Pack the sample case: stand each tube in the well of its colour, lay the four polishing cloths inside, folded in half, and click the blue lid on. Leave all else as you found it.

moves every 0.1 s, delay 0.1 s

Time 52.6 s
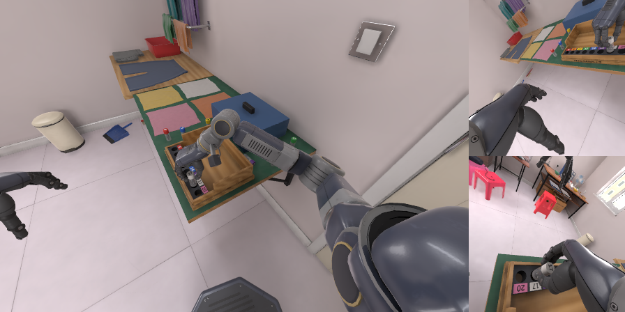C546 R464617339494600497400494497020t515530625i524564625m506565626r490540563l478539557e561595323 L389591299500600500500500400096t515512623i521394624m504394625r487393622l472396602e375584210

R503501500499500502500r500500501l501500501
Rm500500499
R501500499t499501500i500500501l500500501
Rl500500501
Rt500502499i500499500m500499500
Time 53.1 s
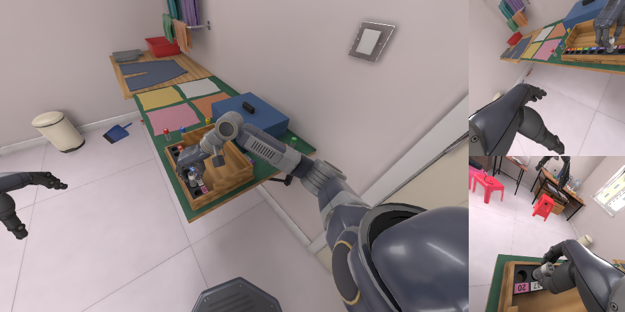C546 R464617339491599496400491497020t515530625i524564625m506565625r490540564l479539558e562598321 L389591299500600500500500400096t515512623i521394624m504394625r487393622l472396602e375584210

hold
Rm500498500
Rt500502500i500499500
R501500498t500504499i499498499m500497499r500500499l500500499
R502501498r500500498l500500498
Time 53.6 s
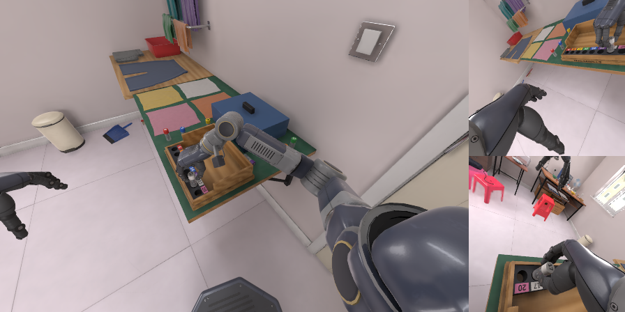C546 R464617339491599496400491497020t515530624i524564625m506564625r490540564l479539558e562598321 L389591299500600500500500400096t515512623i521394624m504394625r487393622l472396602e375584210

R502503498i500498500m500498500
R501504499
R501504499t500504499i500498500m500498499
R501505499
R501505500t501502500
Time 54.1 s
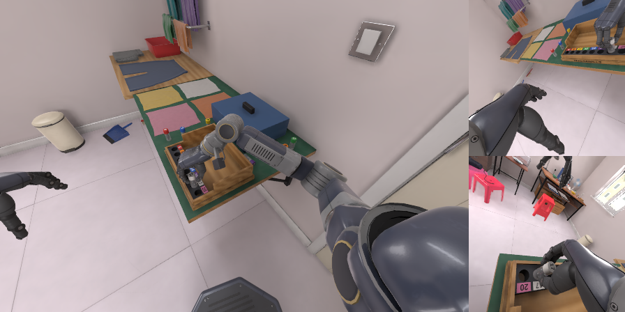C546 R464619338491599496400491497018t515531624i524563625m506565625r490540562l478539557e563599321 L389591299500600500500500400096t515512623i521394624m504394625r487393622l472396602e375584210

R500504500i500499500m500498500
R500504500
R501504499t500502500i500501500r500500501l501500501
R501504499
R501504499t500501500m500499499
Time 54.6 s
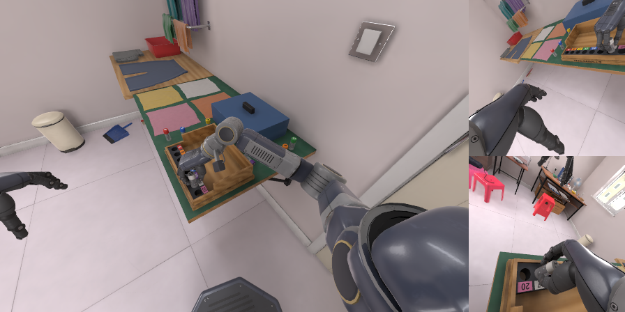C546 R464622339491599496400491497019t516530624i524564626m507565626r491540563l479539557e563600320 L389591299500600500500500400096t515512623i521394624m504394625r487393622l472396602e375584210

R501504500i500499500r499500501l500500501
hold
R501501499r500500501
hold
Rr500500501
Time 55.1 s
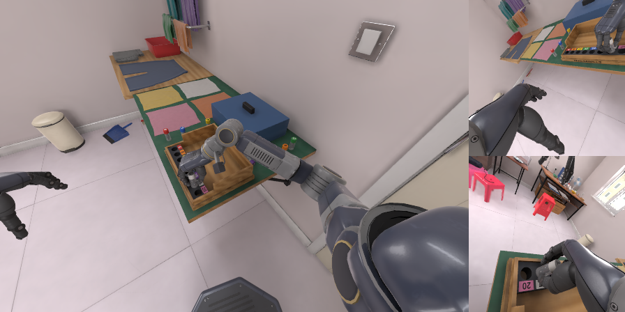C546 R464623339491599496400491497020t516530625i524564626m507565625r490540564l479539558e563601319 L389591299500600500500500400096t515512623i521394624m504394625r487393622l472396602e375584210

R501500500
hold
Rt500503499m500498499
Rt500505499i499498499m500497499r500500499l500500499
R500499500r500501498l500500498
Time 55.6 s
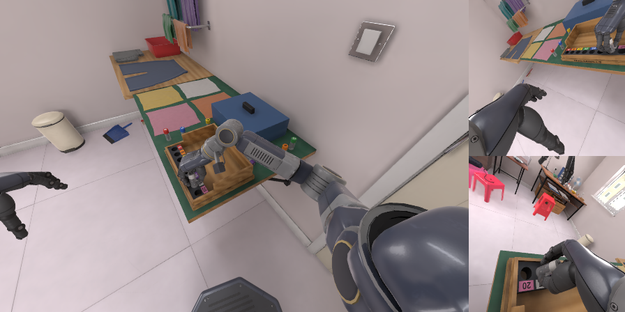C546 R464623339491599496400491497019t516530624i524564626m507565625r490540565l479539558e563601319 L389591299500600500500500400096t515512623i521394624m504394625r487393622l472396602e375584210

Rr500500497
R500499501r500501498l500501498
R500499501501500501500r500501498
R500499500502500501500
R501500499504500501500
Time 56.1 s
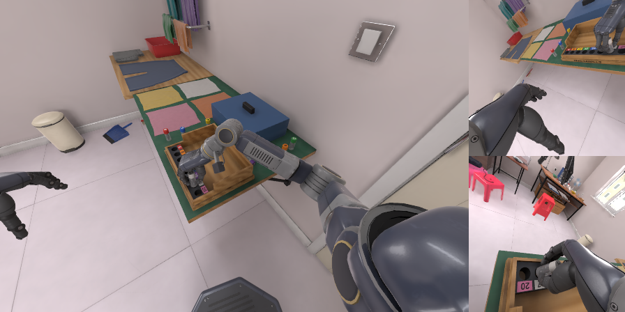C546 R464623339491599496401490497019t516530625i523563625m507564625r490541562l478540556e562601319 L389591299500600500500500400096t515512623i521394624m504394625r487393622l472396602e375584210

R502500498505500502500
R502499497504500502500
R502499498504500502500
R501500498504500502500
R501500498505500502500
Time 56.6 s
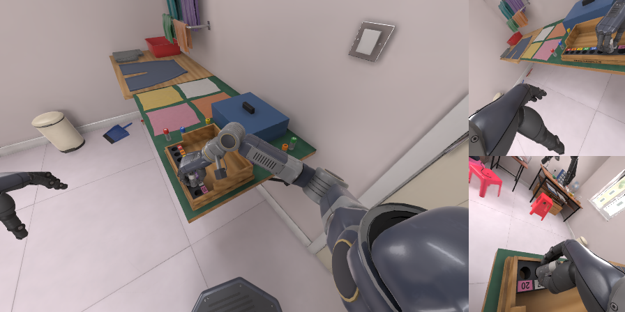C546 R464623339487599504401488496019t516530625i523563625m507564625r490541561l478540555e564603318 L389591299500600500500500400096t515512623i521394624m504394625r487393622l472396602e375584210

R501499498504500502500
R502499498504500501500
R502501498e503499500
R501502499
hold
